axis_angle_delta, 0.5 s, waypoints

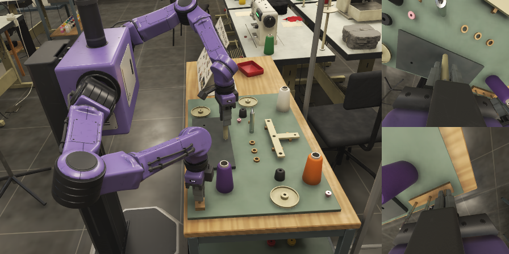R 333 -309 859, 0 0 -100, -28 -96 0, 7. L 452 2 919, 0 0 -100, 20 -98 0, 28. Base. Camera 343 -995 1589, -2 82 -57, 100 -3 -8

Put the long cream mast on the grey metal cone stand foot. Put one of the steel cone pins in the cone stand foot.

right position: 0.0 0.0 0.0; rotation: 0.39 -0.89 -0.25 0.1; gripper: 0.0
left position: 0.0 0.0 -0.1; rotation: 0.00 0.00 1.00 70.1
base: 0.0 0.0 0.0
